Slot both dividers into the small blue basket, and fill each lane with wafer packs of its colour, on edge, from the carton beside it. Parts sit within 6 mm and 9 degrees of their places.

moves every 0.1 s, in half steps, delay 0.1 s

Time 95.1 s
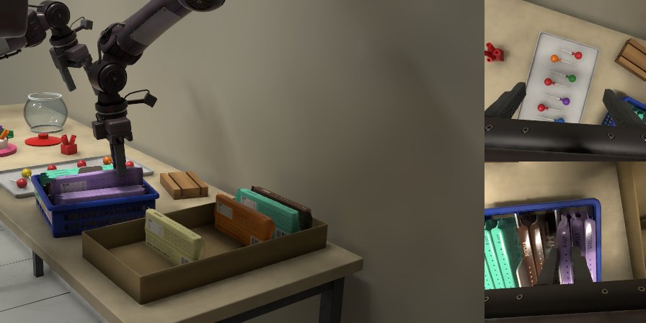C516 R438614604511599506544500410018e483505562 L401583686529593524574494433110e320566619

R498522500
R498510500
R498502500
hold
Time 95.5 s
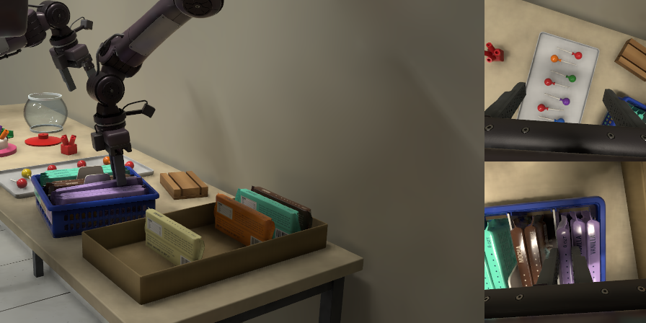C516 R438619604512599506544500410018e482508564 L401583686529593524574494433110e320566619

hold
R498498498500500498507
hold
R498498500500500500500
R498498500
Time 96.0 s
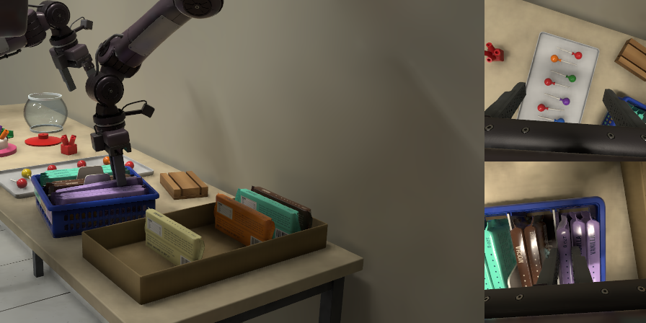C516 R438619604513599506544500410018e482509565 L401583686529593524574494433110e320566619

hold
hold
R498494498500500502500
R496476498496500508500
